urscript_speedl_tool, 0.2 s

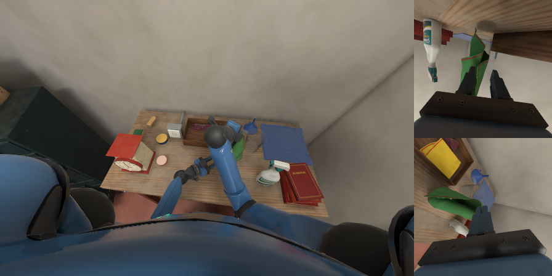R 144 511 378, 52 64 56, 37 -76 53, 2. L 51 746 344, 82 20 53, -54 1 84, 36. Base. Camera 879, 0 83 56, 100 0 0

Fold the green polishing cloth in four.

speedl(in_tool([0.000, 0.000, 0.000, 0.00, 0.00, 0.00]), a=5) # right
rq_move(252) # right
speedl(in_tool([-0.006, -0.008, 0.012, -0.04, 0.00, -0.01]), a=5) # left
rq_move(180) # left
set_base([0.000, 0.000, 0.00])
